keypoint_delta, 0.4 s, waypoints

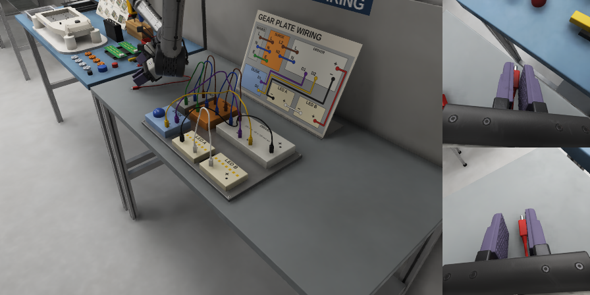R -362 669 1315, -85 47 -25, -28 0 96, 26. L -373 655 1477, -77 64 3, 32 33 89, 11. Base. Camera 714, -1 62 79, 100 1 0

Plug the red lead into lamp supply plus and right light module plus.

R496519506498496497498496497 L500500500497496489504503508 B500500500
